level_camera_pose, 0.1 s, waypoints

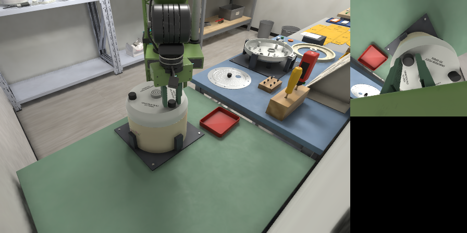R -9 402 522, 0 100 0, -94 0 -33, 33. Base. Camera 585, 0 66 75, 100 0 0
R498601380500600500406500467033 B500500500

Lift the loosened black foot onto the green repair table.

R498601380500600500406500466018 B500500499
